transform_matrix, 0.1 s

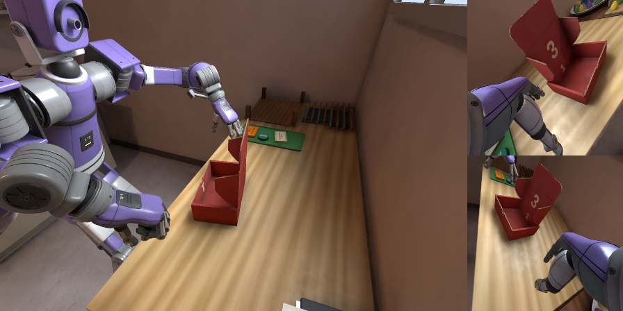R 488 -262 993, -7 -6 -100, 75 66 -9, 25, tips 15 19 124, 15 74 126, 6 44 74, -10 40 66. L 478 214 951, -9 4 -99, -91 40 10, 96, tips 15 12 123, 21 -106 124, 4 -107 125, -12 -106 122. Base. Camera 735 -448 1372, -26 77 -59, 95 30 -2
right matrix: -0.660 0.749 -0.065 0.488 0.752 0.657 -0.056 -0.262 0.001 -0.086 -0.996 0.993; gripper: 0.025; thumb: 0.015 0.019 0.124; index: 0.015 0.074 0.126; middle: 0.006 0.044 0.074; ring: -0.010 0.040 0.066
left matrix: -0.406 -0.909 -0.094 0.478 -0.914 0.403 0.044 0.214 -0.002 0.104 -0.995 0.951; gripper: 0.096; thumb: 0.015 0.012 0.123; index: 0.021 -0.106 0.124; middle: 0.004 -0.107 0.125; ring: -0.012 -0.106 0.122
base: 0.000 0.000 0.000

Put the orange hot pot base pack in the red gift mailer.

right thumb: 0.015 0.019 0.125
left matrix: -0.406 -0.909 -0.094 0.478 -0.914 0.404 0.043 0.214 -0.002 0.103 -0.995 0.951; index: 0.021 -0.105 0.124; middle: 0.004 -0.106 0.125
base: 0.003 0.024 -0.036
